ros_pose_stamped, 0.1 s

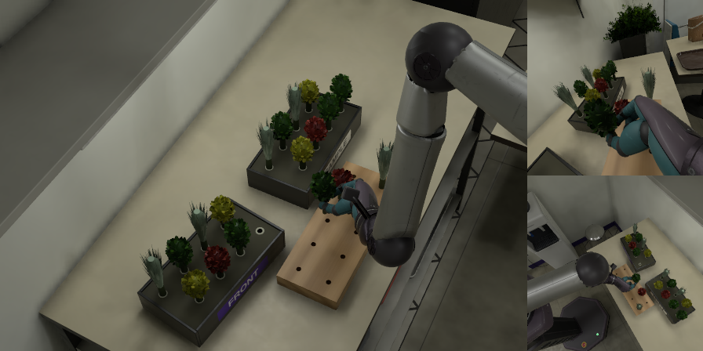R 565 -115 116, 79 -8 -61, -9 -100 0, 2, tips 15 33 124, 16 56 126, 7 44 65, -10 41 58, -21 38 54. Base. Camera 282 682 1257, 29 -55 -78, -91 -40 -6
pose: {position: {x: 0.5645, y: -0.1151, z: 0.1155}, orientation: {x: 0.895, y: -0.042, z: 0.444, w: 0.021}}
gripper: {position: 0.0025}
thumb: {thumb_x: 0.0148, thumb_y: 0.0327, thumb_z: 0.1239}
index: {index_x: 0.0159, index_y: 0.0563, index_z: 0.1262}
middle: {middle_x: 0.0066, middle_y: 0.0441, middle_z: 0.0652}
ring: {ring_x: -0.0096, ring_y: 0.0407, ring_z: 0.0581}
little: {little_x: -0.0207, little_y: 0.0385, little_z: 0.0537}
base: {forward: 0.0000, left: 0.0000, turn_left: 0.000}

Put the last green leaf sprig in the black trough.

pose: {position: {x: 0.5860, y: -0.0997, z: 0.1380}, orientation: {x: 0.895, y: 0.037, z: 0.443, w: -0.018}}
gripper: {position: 0.0000}
thumb: {thumb_x: 0.0160, thumb_y: 0.0402, thumb_z: 0.1222}
index: {index_x: 0.0172, index_y: 0.0463, index_z: 0.1228}
middle: {middle_x: 0.0066, middle_y: 0.0440, middle_z: 0.0655}
ring: {ring_x: -0.0098, ring_y: 0.0410, ring_z: 0.0577}
little: {little_x: -0.0201, little_y: 0.0384, little_z: 0.0541}
